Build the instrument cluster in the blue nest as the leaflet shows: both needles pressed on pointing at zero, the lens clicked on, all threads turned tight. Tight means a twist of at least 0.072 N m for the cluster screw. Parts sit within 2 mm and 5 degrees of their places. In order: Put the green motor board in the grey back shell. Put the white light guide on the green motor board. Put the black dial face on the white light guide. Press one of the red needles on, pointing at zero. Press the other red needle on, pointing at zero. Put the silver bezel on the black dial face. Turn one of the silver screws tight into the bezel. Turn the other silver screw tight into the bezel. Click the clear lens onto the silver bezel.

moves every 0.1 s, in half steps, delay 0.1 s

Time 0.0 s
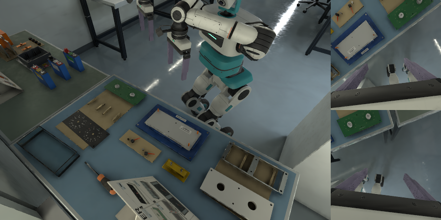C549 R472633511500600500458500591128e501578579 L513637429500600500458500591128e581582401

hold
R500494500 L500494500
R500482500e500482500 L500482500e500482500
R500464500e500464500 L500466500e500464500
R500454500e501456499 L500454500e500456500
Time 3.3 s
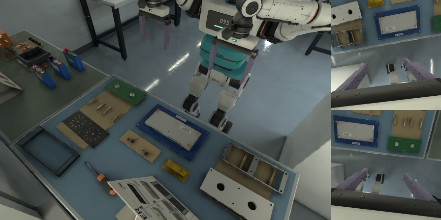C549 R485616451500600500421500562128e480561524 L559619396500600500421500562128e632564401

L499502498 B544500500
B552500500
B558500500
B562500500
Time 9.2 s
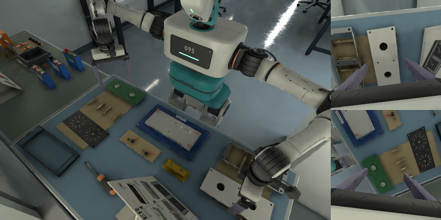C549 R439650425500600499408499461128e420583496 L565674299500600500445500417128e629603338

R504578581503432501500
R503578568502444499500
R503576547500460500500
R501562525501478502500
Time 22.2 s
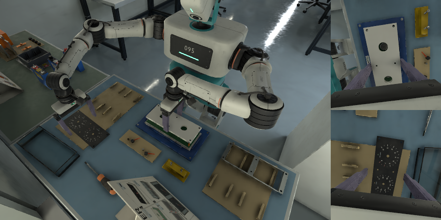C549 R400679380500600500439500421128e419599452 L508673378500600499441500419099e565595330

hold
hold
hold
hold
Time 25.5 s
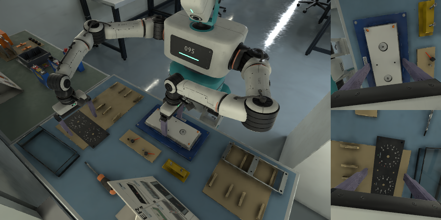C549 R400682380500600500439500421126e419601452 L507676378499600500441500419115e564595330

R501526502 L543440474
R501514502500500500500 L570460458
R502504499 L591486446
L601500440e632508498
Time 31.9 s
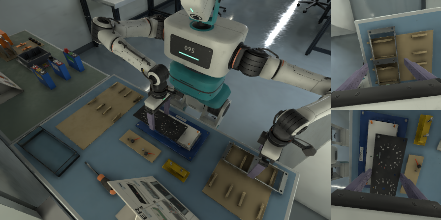C549 R498670379499600500441499419099e442585423 L590672328500600500441500419127e654612366

R550518498
R521524499
R504518500
R500506500
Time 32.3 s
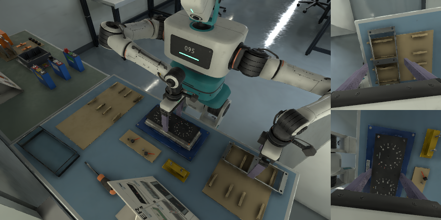C549 R508674379500600500441500419099e446588418 L590672328500600500441500419127e654612366

hold
hold
hold
R499504498
R499508498
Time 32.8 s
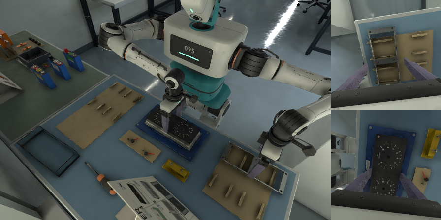C549 R507675378500600499441500419099e446588418 L590672328500600500441500419127e655612366

R500510500
R500510500
R501508502
R501508502
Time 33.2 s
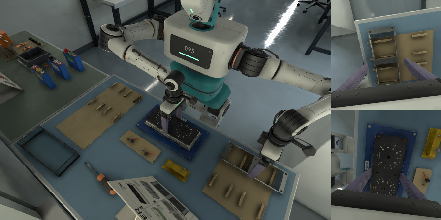C549 R507677378500600499441500419099e446589418 L590672328500600500441500419127e655612366

R500510500
R500510500
R500508500
R500508500
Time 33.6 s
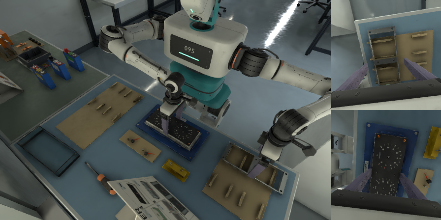C549 R507679378500600500441500419099e447590417 L590672328500600500441500419127e655612366

hold
hold
R500500500
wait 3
R500500500500500500516
hold
hold
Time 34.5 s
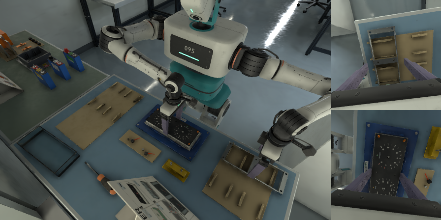C549 R507679378500600500441500419099e447590417 L590672328500600500441500419127e655612366

hold
hold
hold
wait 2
R500480500
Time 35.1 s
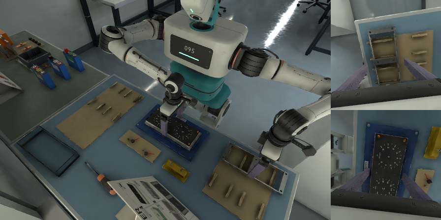C549 R507679378500600500441500419115e447590417 L590672328500600500441500419127e655612366

R498460497500508500460
R485450483500536500460
R475452470502564499460
R469470463502582499500e502474508
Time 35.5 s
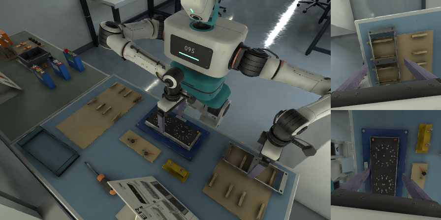C549 R504669375500600500422500438096e446586420 L590672328500600500441500419127e655612366

R466490459500590500460
R466496459501592502460
R466500459500594500460
R465500458498594501460e508492498
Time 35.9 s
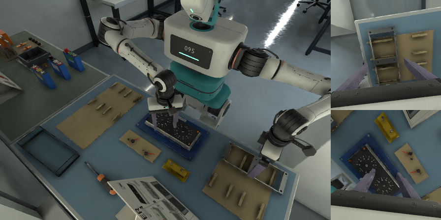C549 R497668366500600500400500505056e447583420 L590672328500600500441500419127e655612366

R464500459498592501472e511490496
R464500459500592500500e512494493
R464500459500594500500e513500490
R465500458500594500500e514500489
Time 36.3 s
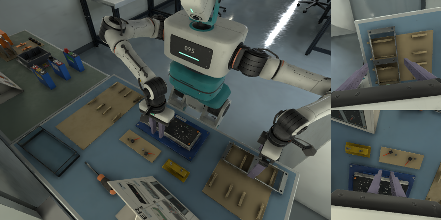C549 R489668357500600500428500570028e450582418 L590672328500600500441500419127e655612366

R466502459500594500500e515500491
R466506459498592501500e516504488
R465514460498590501500e517510485
R471536466500578500500
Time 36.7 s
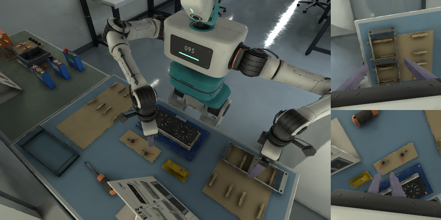C549 R482668349500600500483500599028e452583416 L590672328500600500441500419127e655612366

R476552472498560501500
R488550484498532501500
R497536495498510501500
R502518499
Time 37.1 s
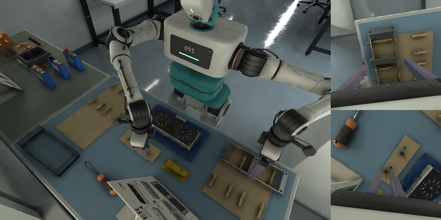C549 R478679344500600500521500598028e455590412 L590672328500600500441500419127e655612366

R500506500
hold
hold
R500508504500508500500
R501518506500514500500
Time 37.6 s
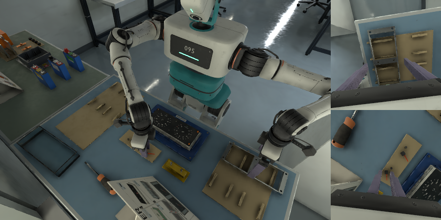C549 R478680344500600500522500598028e455591412 L590672328500600500441500419127e655612366

R500522504500510500500
R500518500
R500510500
hold
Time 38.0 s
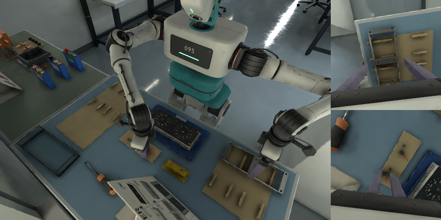C549 R478684345500600500527500596028e455592412 L590672328500600500441500419127e655612366

hold
R500500500500500500472
hold
hold
hold
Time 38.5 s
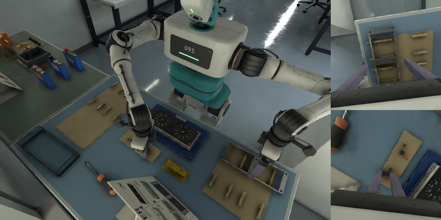C549 R478685345500600500527500596013e454592412 L590672328500600500441500419127e655612366

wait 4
R500500500500500500517
hold
hold
hold
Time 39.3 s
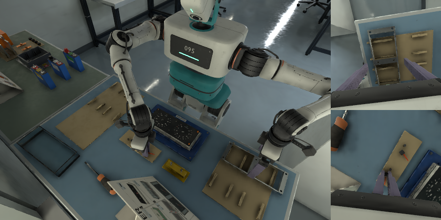C549 R478685345500600500527500596011e454592412 L590672328500600500441500419127e655612366

hold
hold
R500492500500498500500
R499476498499492498500
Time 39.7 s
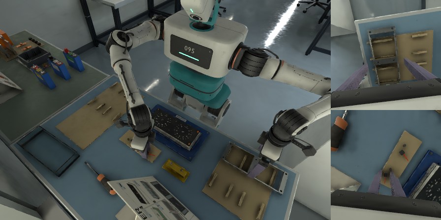C549 R478685345500600500527500596028e454592412 L590672328500600500441500419127e655612366

R501470497501470497500e499486505
R500482496501440497500e498498504
R499492494500418496500e496514498
R499498494501406495500e498522497
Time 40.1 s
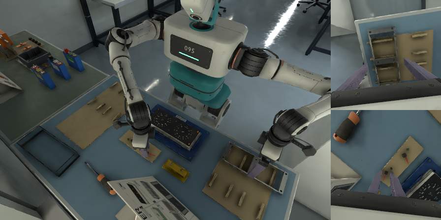C549 R478680344501600500503500600028e454591412 L590672328500600500441500419127e655612366

R498500492501402495500
R499500494502402496500
R500500496502408496500e517520485
R497500495503414498500
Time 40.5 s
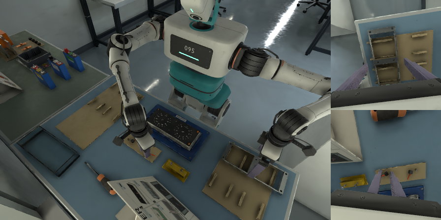C549 R477679342504600504428500570028e455597410 L590672328500600500441500419127e655612366

R498500497503430498500
R499500498502452499500
R497500499501472502500
R499500498500488500500
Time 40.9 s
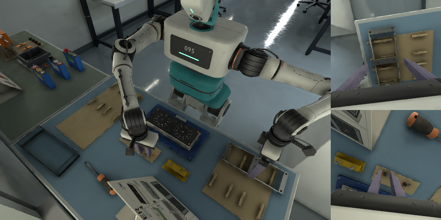C549 R477679342503600508405501532028e458600409 L590672328500600500441500419127e655612366

hold
hold
hold
R503510498
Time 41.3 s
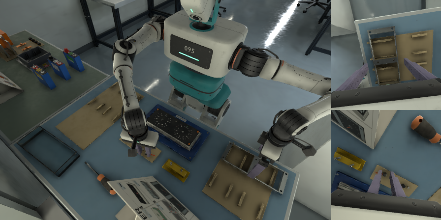C549 R477679342503600508404501527028e458600409 L590672328500600500441500419127e655612366

R505520497501502502500
R503522498
R500520500500502500500
R500518500e501500502
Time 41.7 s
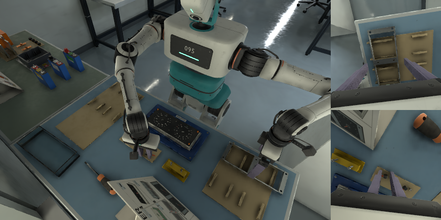C549 R478683341502600509404500528028e460602408 L590672328500600500441500419127e655612366

R500514500e502502499
Re500504500
R500502500
hold
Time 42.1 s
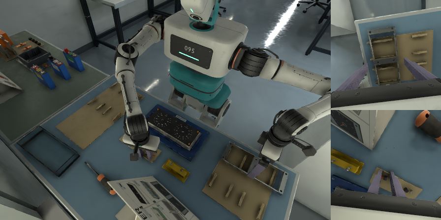C549 R478686341503600509404500529028e460603407 L590672328500600500441500419127e655612366

R500500500500500500472
hold
hold
hold
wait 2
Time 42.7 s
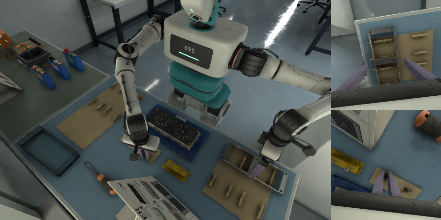C549 R478686341503600509404500529014e460603408 L590672328500600500441500419127e655612366

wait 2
R501482502498496501500
R499466503494492501500
R495468508481480504500
R495478515471468506500e429448549
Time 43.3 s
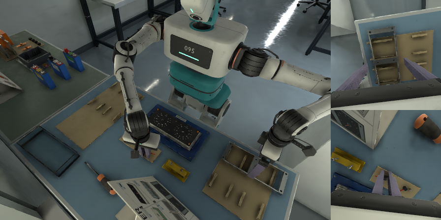C549 R478681342501600504403500524014e454597411 L590672328500600500441500419127e655612366

R497484518464460503500e424452560
R501486521461454500500
R502490522460452496500
R500494523460452491500
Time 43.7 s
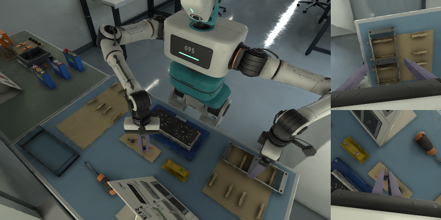C549 R477677346502597475400499492014e437590426 L590672328500600500441500419127e655612366

R501496525460452487500
R502498527461452486500e432536592
R501500525464454482500e444548589
R500504523467456480500
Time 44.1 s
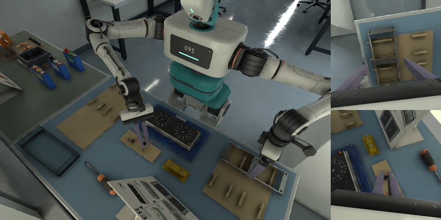C549 R477676351520586453408500460014e424594442 L590672328500600500441500419127e655612366

R499504522469458479500e465590582 Le500502500
R497504518473462479500e479610573
R495508519475462478500e496620560
R498512515477462477500e511610538
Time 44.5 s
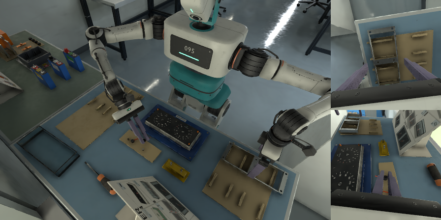C549 R477677355549569446425501433014e417613460 L590672328500600500441500419127e655612366

R497512511478464476500e519586512
R501510506483472480500
R501510502488482488500
R501512502495492496500
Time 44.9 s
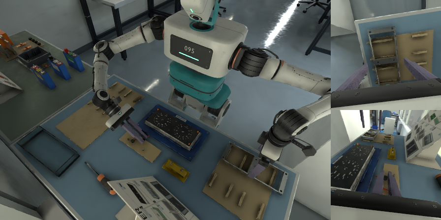C549 R476680358574549453446501416014e421634463 L590672328500600500441500419127e654612366

R503510501499498498500
R500506500
hold
R500502500
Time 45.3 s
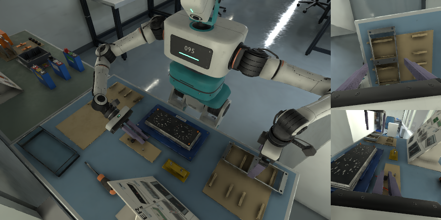C549 R476681358576547454448500415014e421635463 L590672328500600500441500419127e654612366

hold
R500502500500500500515
hold
hold
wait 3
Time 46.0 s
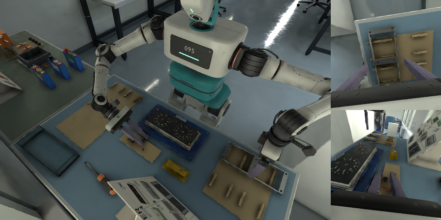C549 R476682358576547454448500415029e421636463 L590672328500600500441500419127e655612366

R502496499501502502500
R502486499502506503500
R499480498505514509500
R497486499512528516500
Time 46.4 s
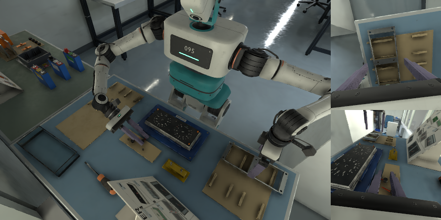C549 R476680358573549452445500417029e420632465 L590672328500600500441500419127e654612366

R497494499517540520500e475416513
R497494499516540519500
R498496501517536513500
R498500504518534510500e498420473
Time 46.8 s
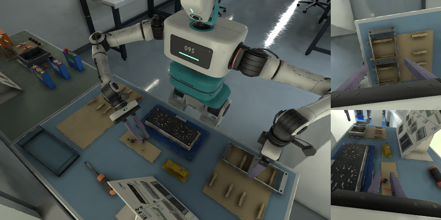C549 R476678358550564441424500435029e416614465 L590672328500600500441500419127e654612366

R499500503519532512500e501444471
R498500501523538512500e508484467 Le501502502
R495500499526548512500
R493502500531554512500
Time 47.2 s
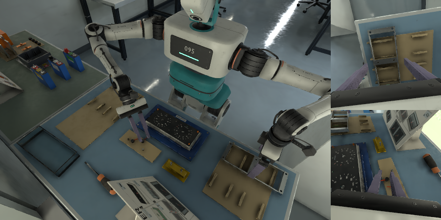C549 R476678359527577442409501459029e417607457 L590672328500600500441500419127e654612366

R493500500534558510500
R494502501538560505500
R495502503540562501500
R496504505540562497500
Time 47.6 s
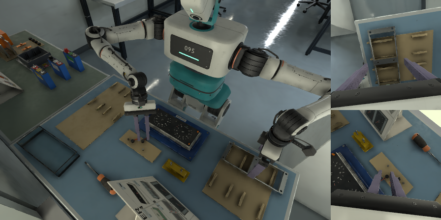C549 R474678359500591459400501502029e426602438 L590672328500600500441500419127e654612366

R498502504537560492500
R498502504535556488500
R499504503531552486500
R501504502525544487500
